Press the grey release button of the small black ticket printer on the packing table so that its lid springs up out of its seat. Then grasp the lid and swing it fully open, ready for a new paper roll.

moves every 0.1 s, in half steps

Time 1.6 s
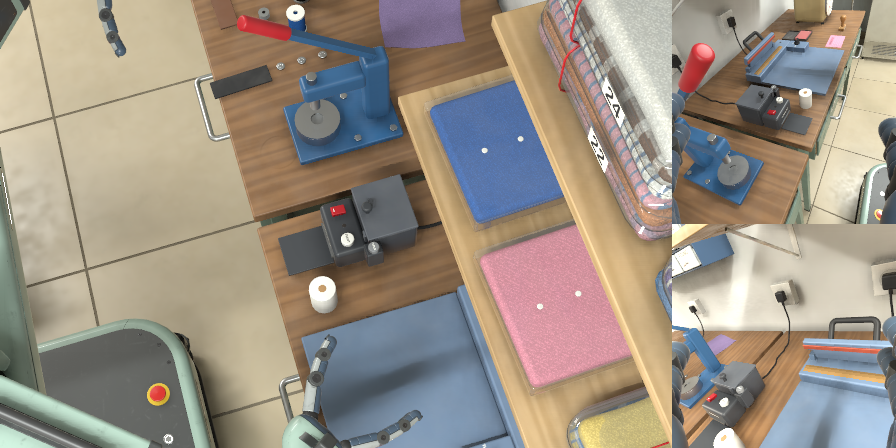C565 R489864358564507577572529437126t500425646i512574647m488574647e428851319 L411845496564535432424516437126t500575645i512426647m488426647e363823515

Rt500501500i500499500m500499500 L500498500
R501500506496498498500t500512500i500488500m500488500
R502504514490498495500
R506512535477494489500t500510499i500490499m500490499
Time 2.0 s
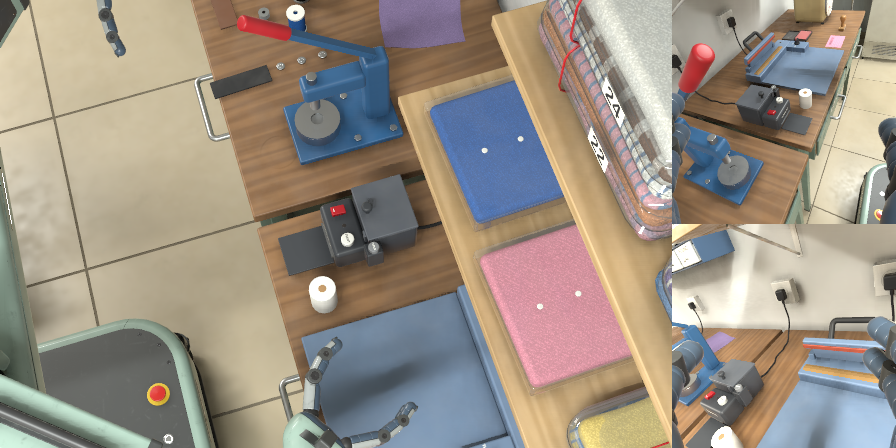C565 R489864359563508577573526437109t500436646i512562647m488562647e428851320 L411845496564535432424516437126t500575645i512426647m488426647e363823515

R510520557462492484500t500507499i500490499m500490499
R514526578448488478500t500506500i500489500m500489500
R514530592441486473500t500506500i500488500m500488500
R513532600437486473500t500506500i500488500m500488500
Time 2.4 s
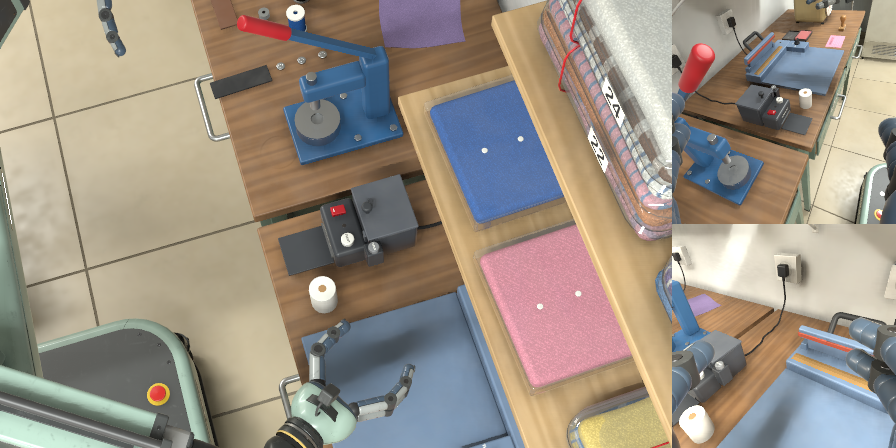C565 R491869371560522577579499439089t500444646i512549647m488549647e431848328 L411845496564535432424516437126t500575645i512426647m488426647e363823515

R513534606433484471500t500507500i500495500m500495500
R510532610433484471500t500508500i500495500m500495500
R508532610433484471500t500509500i500496500m500496500
R506532611433484471500t500498500i500498500m500498500
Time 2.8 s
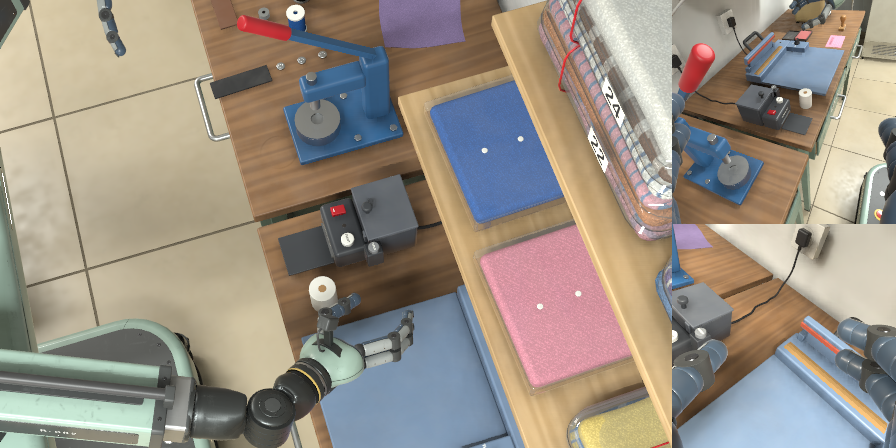C565 R492874386558538571581470450075t500452646i512544647m488544647e433844344 L411845496564535432424516437126t500575645i512426647m488426647e363823515

R502532611433484471500t500505500i500493500m500493500
R502532613433484471500t500503500i500499500m500499500
R500530613433484471500t500505500
R498532612433484469500t500503500i500499500m500499500
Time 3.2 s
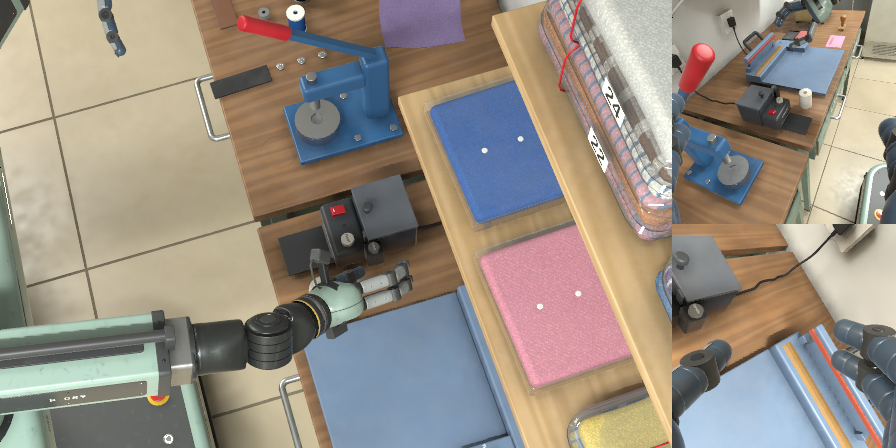C565 R493881406560556557577440478068t500456646i512541647m488541647e432842363 L411845496564535432424516437126t500575645i512426647m488426647e363823515

R496532612433484469500i500501500m500501500
R496534610433484469500
R496536610435484469500
R501542599441486471500
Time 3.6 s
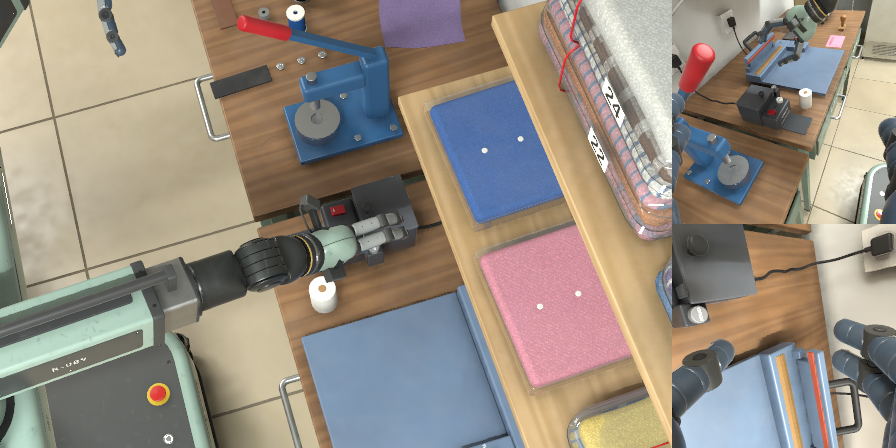C565 R492887423566563541566426509067t500457646i512541647m488541647e431843385 L411845496564535432424516437126t500575645i512426647m488426647e363823515

R509548583450488477500
R516546558465492484500
R517538532
R513526513
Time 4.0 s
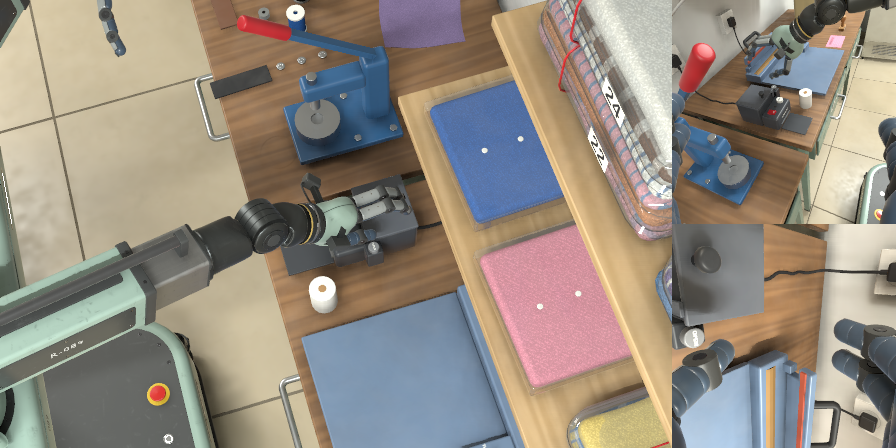C565 R495895432570564532559423526067t500457646i512541647m488541647e432848399 L411845496564535432424516437126t500575645i512426647m488426647e363823515

hold
R504506500
hold
hold
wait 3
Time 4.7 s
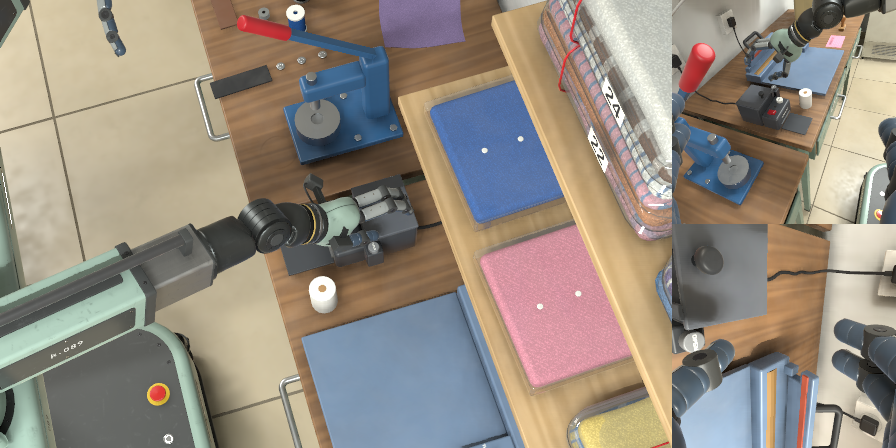C565 R495896433570564532559424526067t500457646i512541647m488541647e433850400 L411845496564535432424516437126t500575645i512426647m488426647e363823515

R500498498
R502496498
hold
hold
R500498498
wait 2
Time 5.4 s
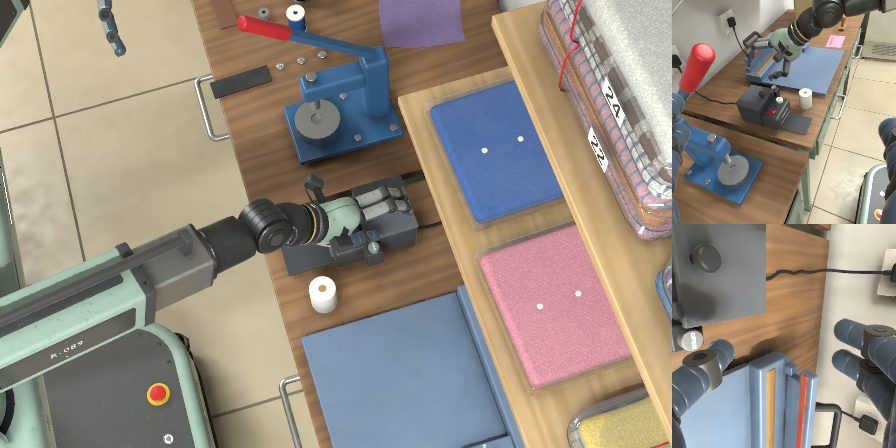C565 R495896433570564532559423526067t500457646i512541647m488541647e433850400 L411845496564535432424516437126t500575645i512426647m488426647e363823515

R500508498
R500516496
R498528496
R499536494
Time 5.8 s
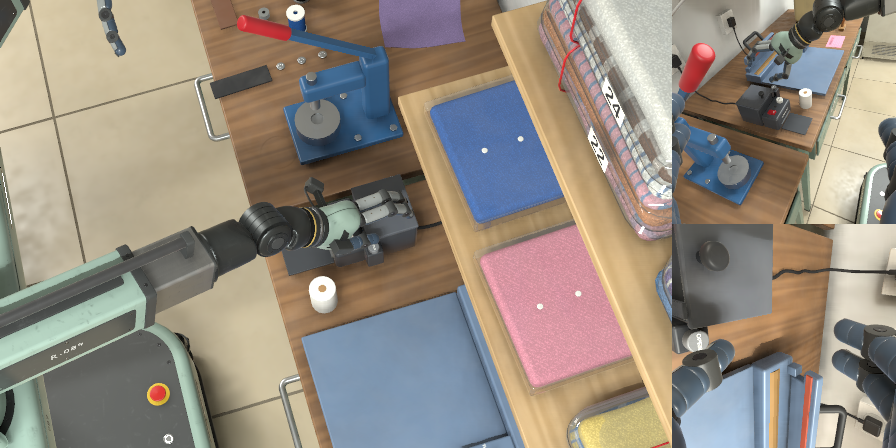C565 R495898432570564532559423526067t500457646i512541647m488541647e433851400 L411845496564535432424516437126t500575645i512426647m488426647e363823515

R498536496
R498530496
R500520498
R500516500
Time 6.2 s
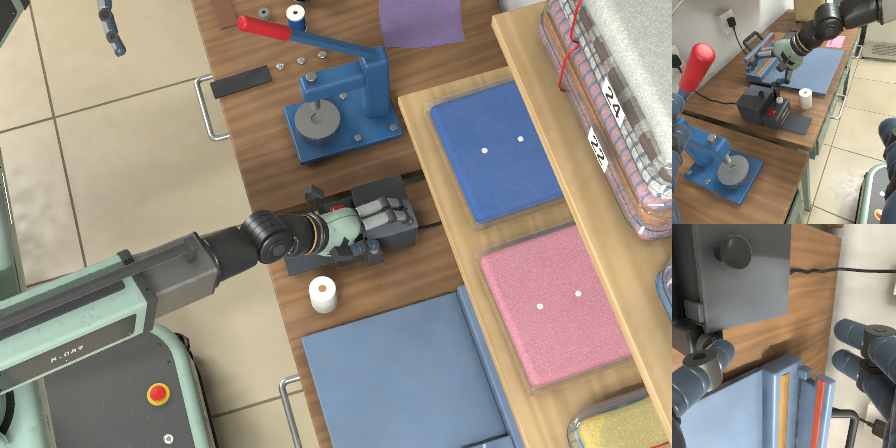C565 R495903432570564532559423526067t500458646i512541647m488541647e433856400 L411845496564535432424516437126t500575645i512426647m488426647e363823515

R500512500
Rt500499500
hold
Rt500497500
Rt500496500
hold
R502498500t500505500i500494500m500494500
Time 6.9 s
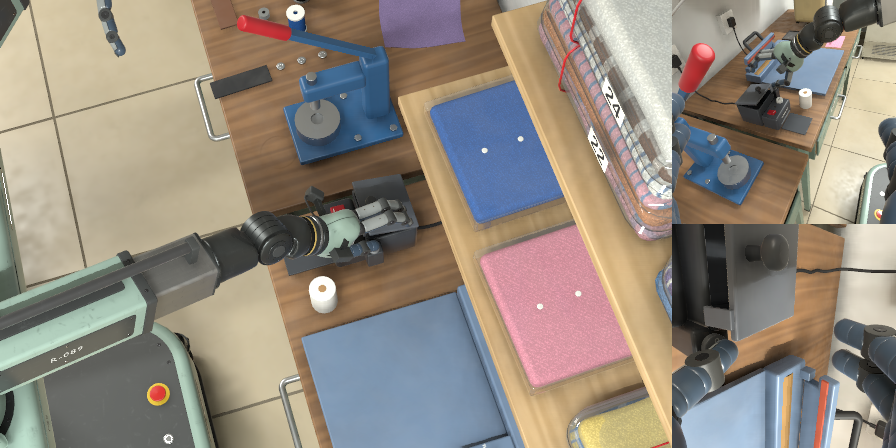C565 R495904432570565532559424526065t500460645i512541647m488541647e433857400 L411845496564535432424516437126t500575645i512426647m488426647e363823515

R498492498t500511500i500488500m500488500
R492484497t500512500i500488500m500488500
R475482493500502498500t500512500i500488500m500488500
R456486493500506496500t500510500i500488500m500488500
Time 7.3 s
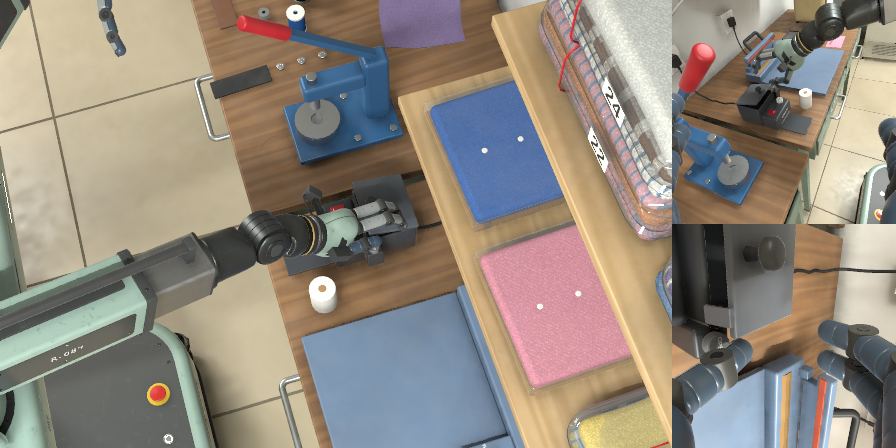C565 R494903432570564531559423526041t500472645i512529647m488529647e431855399 L411845496564535432424516437126t500575645i512426647m488426647e363823515

R443496504501508494500t500505499i500495499m500495499
R441504522503510494500t500503500i500496500m500496500
R447510547503512492500t500506499i500496499m500496499
R455512564503512492500t500513496i500490497m500490497
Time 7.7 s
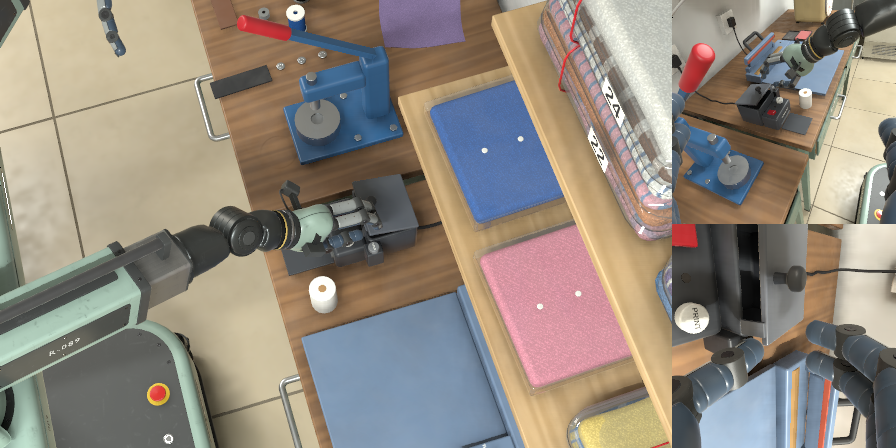C565 R485903434573562528558421523026t500479645i512522646m488522646e422856402 L411845496564535432424516437126t500575645i512426647m488426647e363823515

R462514574503512492500t500502500i500498500m500498500
R468512577503512492500t500506498i500494499m500494499
R478514572503510494500t500493503i500503502m500503502
R491512563502508496500
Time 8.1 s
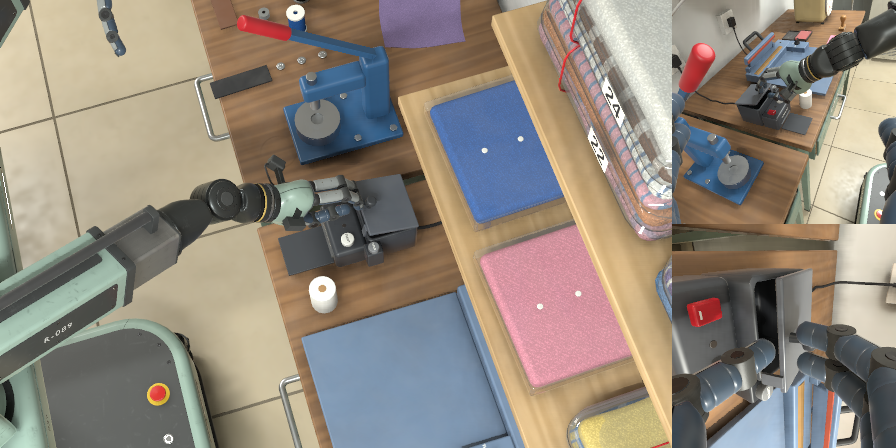C565 R480905446577558524556419518015t500485643i512516645m488516645e416860414 L411845496564535432424516437126t500575645i512426647m488426647e363823515

R505510547t500494502
R515508530
R514504516
hold
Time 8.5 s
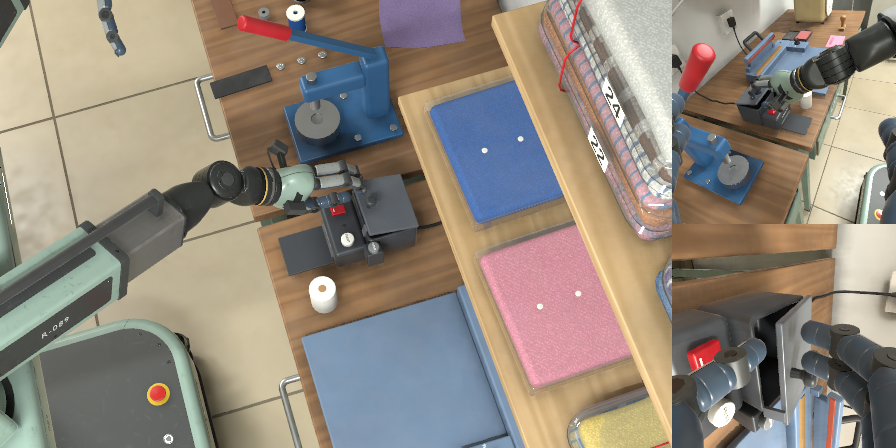C565 R481907452578558523555418516023t500479646i512519647m488519647e418862421 L411845496564535432424516437126t500575645i512426647m488426647e363823515

hold
hold
hold
R510498501t500505500i500495500m500495500
R518498504
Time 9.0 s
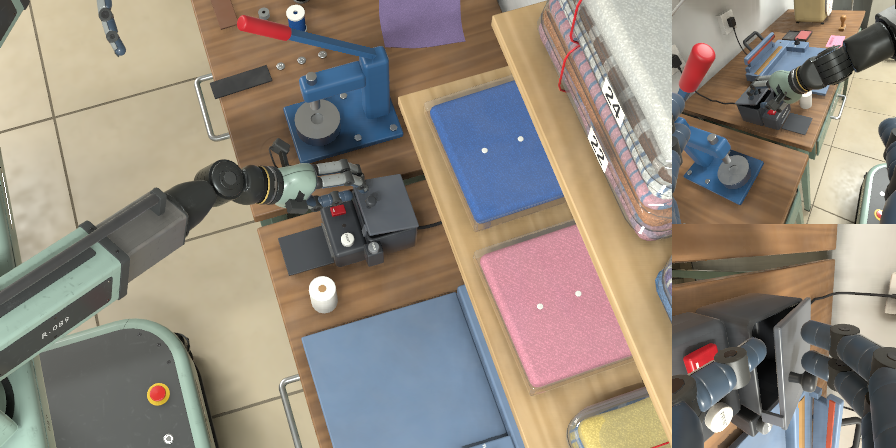C565 R481907452578558523555418517022t500480646i512519647m488519647e418862421 L411845496564535432424516437126t500575645i512426647m488426647e363823515

R524500505t500505500i500495500m500495500
R525500507t500501500i500495500m500495500
R520500504t500499500i500495500m500495500
Rt500499500i500495500m500495500
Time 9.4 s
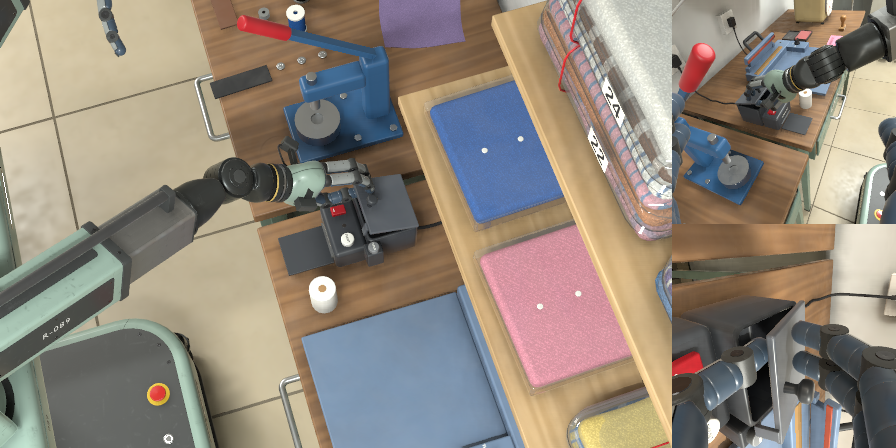C565 R485907453578558523555418516012t500483646i512512647m488512647e421863422 L411845496564535432424516437126t500575645i512426647m488426647e363823515

Ri500495500m500495500
Ri500495500m500495500
Ri500494500m500494500
R502496500t500504499i500498499m500498499
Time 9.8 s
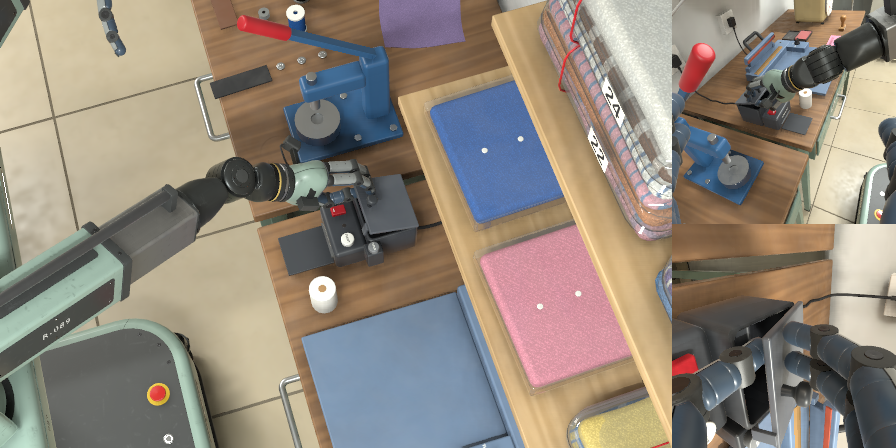C565 R486907453578558523555418516007t500482646i512507647m488507647e422863422 L411845496564535432424516437126t500575645i512426647m488426647e363823515

R504492500500500502500t500505498i500499498m500499498
R508484501499500506500t500507498i500498498m500498498
R516472502497500512500t500505499i500497499m500497499
R524462505494500517500
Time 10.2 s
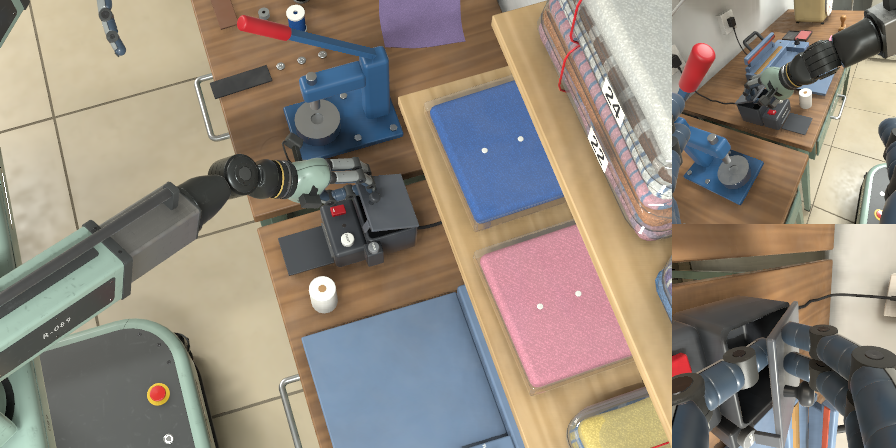C565 R487905454577560523557420517004t500486645i512506646m488506646e423860423 L411845496564535432424516437126t500575645i512426647m488426647e363823515

R531456507494500521500
R539456510493500525500
R547458513493500525500
R551464516493500527500
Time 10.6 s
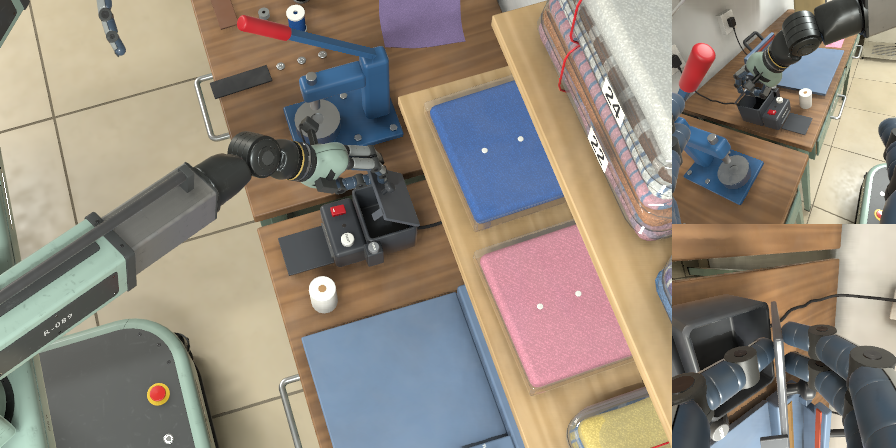C565 R492899455569570520567428520003t500486645i512506646m488506646e432850426 L411845496564535432424516437126t500575645i512426647m488426647e363823515

R555470516493500527500
R557478516493500525500
R555484516493498523500
R553490516494500521500
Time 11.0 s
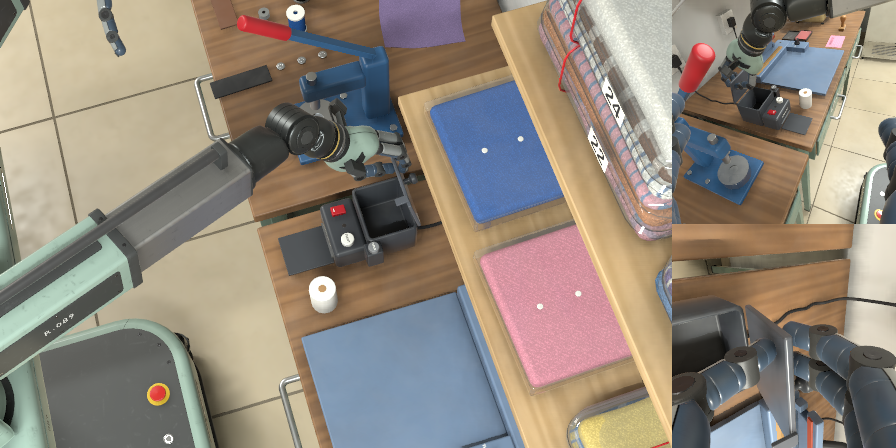C565 R500895458558580517577440522004t500486645i512507647m488507647e446843431 L411845496564535432424516437126t500575645i512426647m488426647e363823515

R545496513494500519500
R535498510496500516500
R527500507497500512500
R521500506
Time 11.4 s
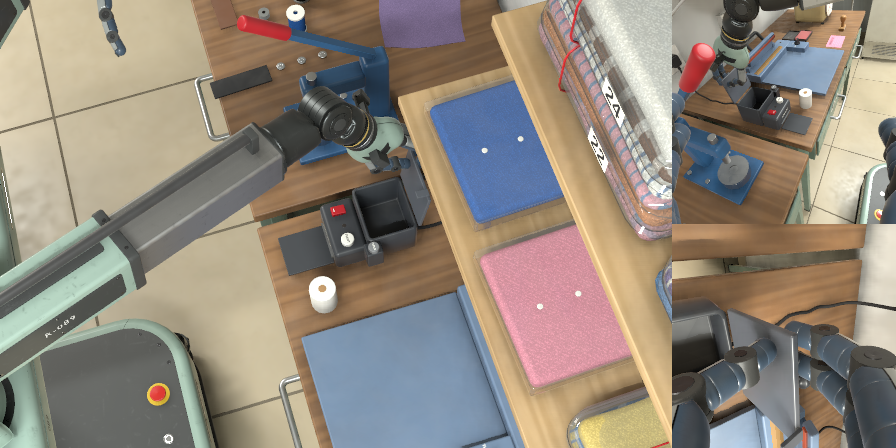C565 R506895459549586514582448524005t500486645i512508648m488508648e457840435 L411845496564535432424516437126t500575645i512426647m488426647e363823515

R516500504500500504500
hold
hold
hold
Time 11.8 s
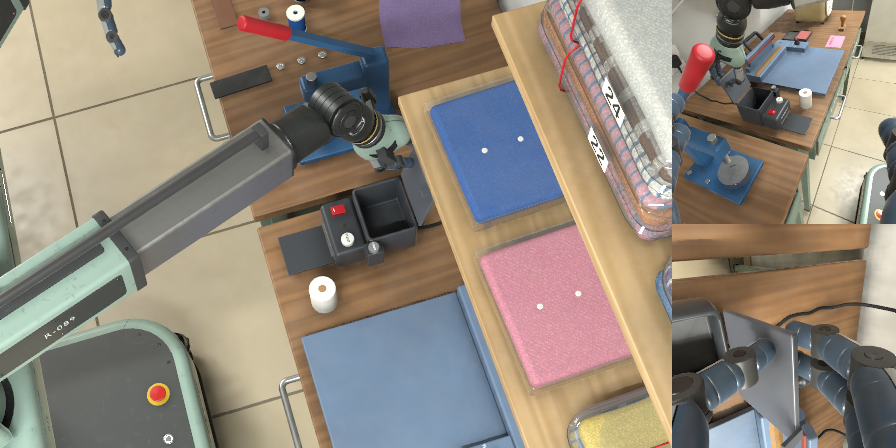C565 R507895460547587514584451524006t500486645i512509648m488509648e460839436 L411845496564535432424516437126t500575645i512426647m488426647e363823515

Rt500502500i500495498m500495498
Rt500501500i500498499m500498499
Rt500499500i500501500m500501500
Rt500497500i500504500m500504500
Rt500495500i500506500m500506500
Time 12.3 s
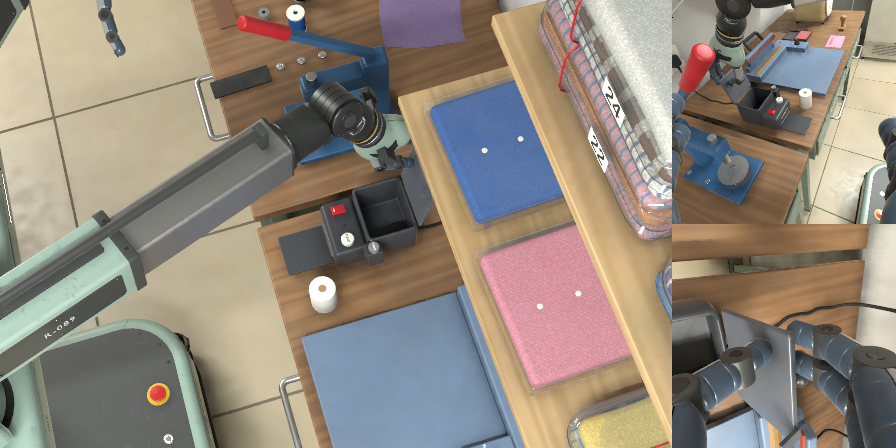C565 R508895460547587514583451524011t500483645i512511648m488511648e460839436 L411845496564535432424516437126t500575645i512426647m488426647e363823515

Rt500482500i500520499m500520499
Rt500470500i500527499m500527499
Rt500468499
Rt500486500i500517499m500517499
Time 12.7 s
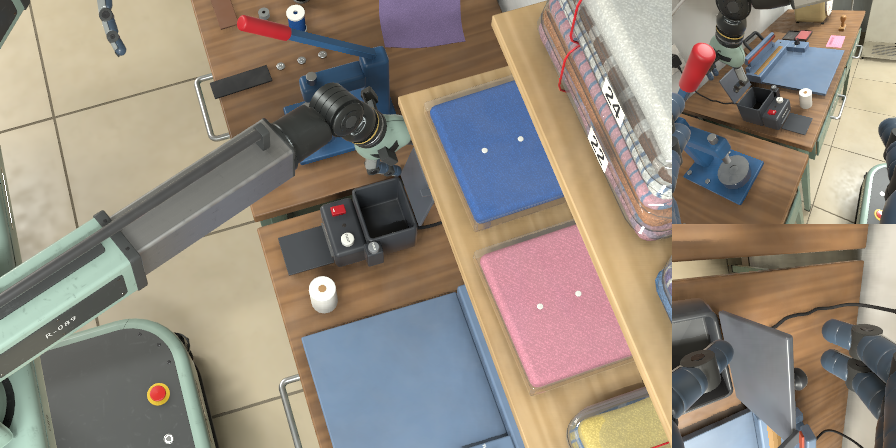C565 R508896460548587514583450524060t500456645i512534647m488533647e460840436 L411845496564535432424516437126t500575645i512426647m488426647e363823515

Rt500500501
Rt500506501
hold
hold
R498494498500500498500
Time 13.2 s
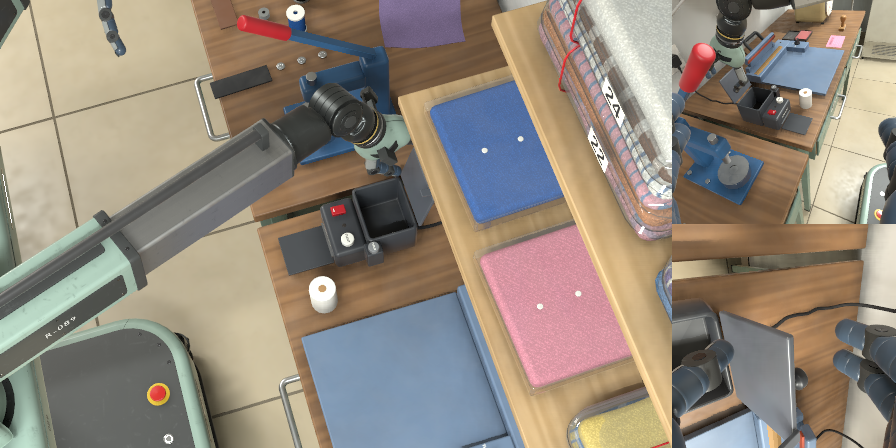C565 R508896460548587514583450524069t500457646i512542646m488542646e459840436 L411845496564535432424516437126t500575645i512426647m488426647e363823515

R498488498500500496500
R498482498503500492500
R498478500503500490500
R496474498503500488500
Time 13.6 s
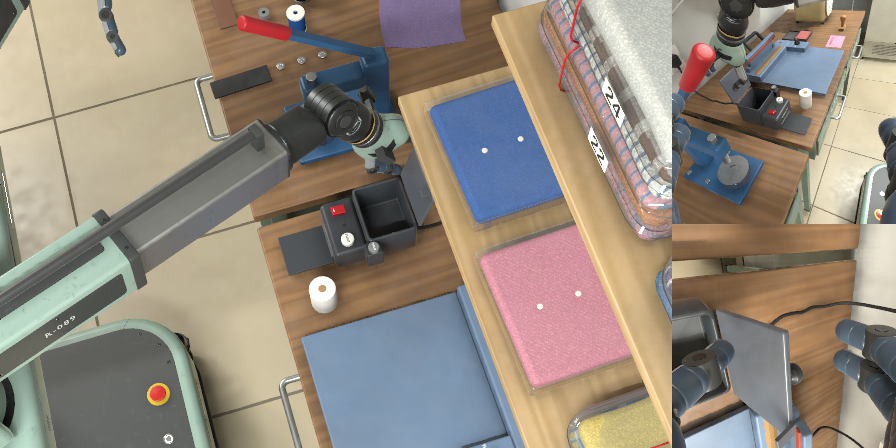C565 R508893460551585515581447524068t500457646i512542646m488542646e458839435 L411845496564535432424516437126t500575645i512426647m488426647e363823515

R490472495503500488500
R477470487503498486500
R462472480506496485500
R443474470506494483500
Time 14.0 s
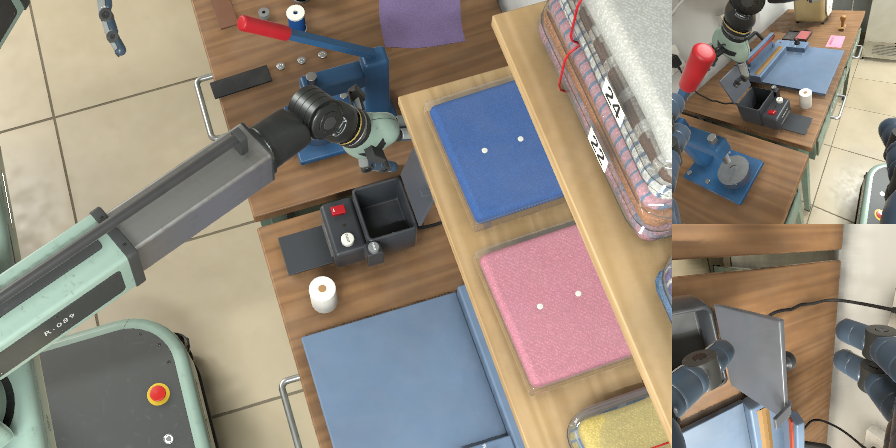C565 R505889459557581517577441523068t500457646i512542646m488542646e451837432 L411845496564535432424516437126t500575645i512426647m488426647e363823515

R430478462506492483500
R420480457506492481500
R418480455506492481500
R416480457508492483500
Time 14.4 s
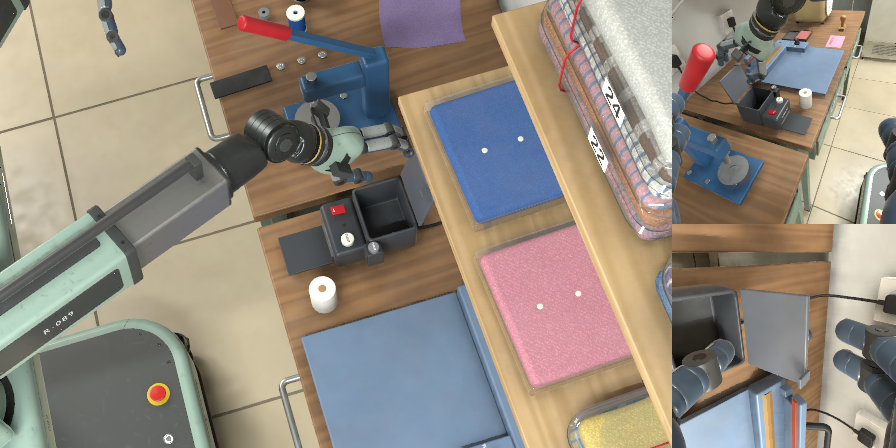C565 R495886454563575521571433524068t500457646i512542646m488542646e436837423 L411845496564535432424516437126t500575645i512426647m488426647e363823515

R420482457506492483500
R428484460506494485500
R437486465505494487500
R452488475505496490500
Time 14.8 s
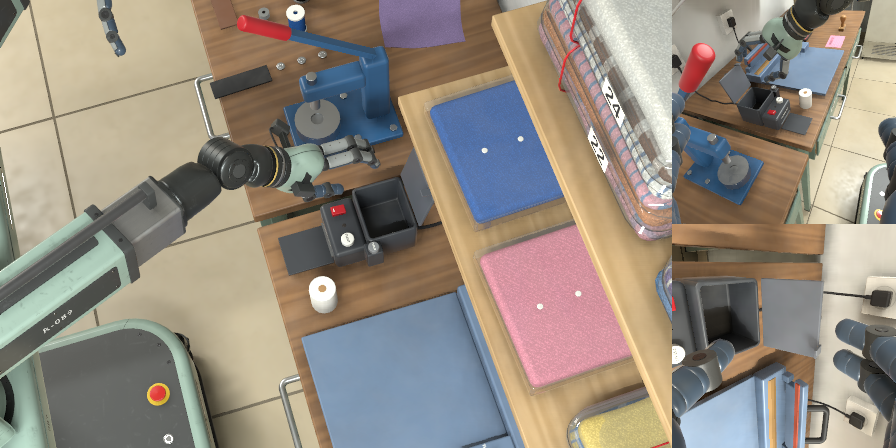C565 R481883447569567527562426524068t500457646i512542646m488542646e421838413 L411845496564535432424516437126t500575645i512426647m488426647e363823515

R468492482503496492500
R481496490
hold
hold
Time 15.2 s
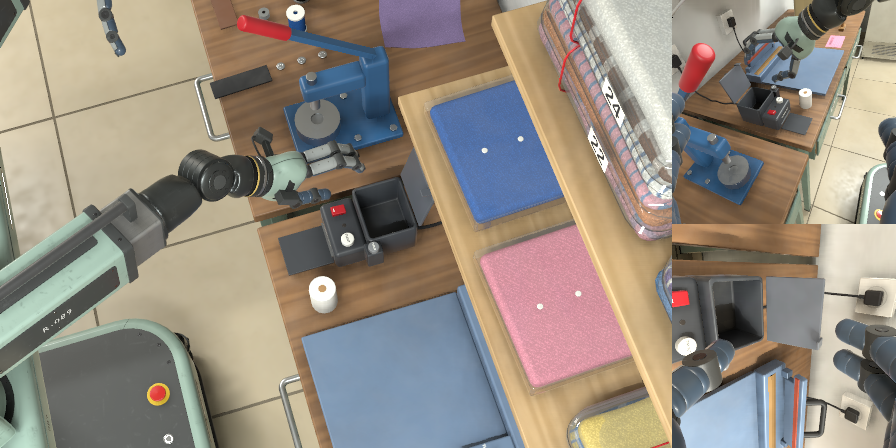C565 R477882445571564529559423524068t500457646i512542646m488542646e416839410 L411845496564535432424516437126t500575645i512426647m488426647e363823515

hold
hold
hold
hold
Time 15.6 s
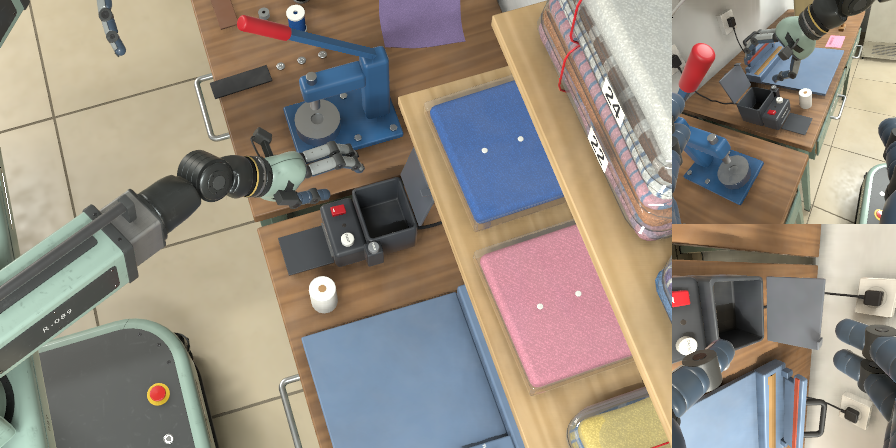C565 R477882445571564529559423524068t500457646i512542646m488542646e416839409 L411845496564535432424516437126t500575645i512426647m488426647e363823515

hold
hold
hold
